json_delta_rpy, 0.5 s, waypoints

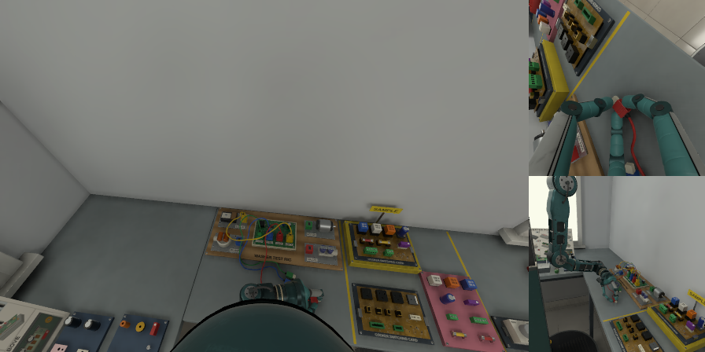R 290 -176 20, 7 -69 -72, -8 72 -69, 18, tips 0 -15 151, 16 9 152, -16 9 152. Base. Camera 109 -2 845, 67 -2 -74, -2 -100 0

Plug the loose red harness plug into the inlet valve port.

{"arm": {"position": {"x": -0.3, "y": 1.5, "z": -0.6}, "rotation": {"roll": -12.7, "pitch": -1.5, "yaw": 0.2}, "grip": 0.02, "index": {"index_x": -4.9, "index_y": -2.2, "index_z": -2.0}, "middle": {"middle_x": 3.5, "middle_y": -2.0, "middle_z": -1.7}}}
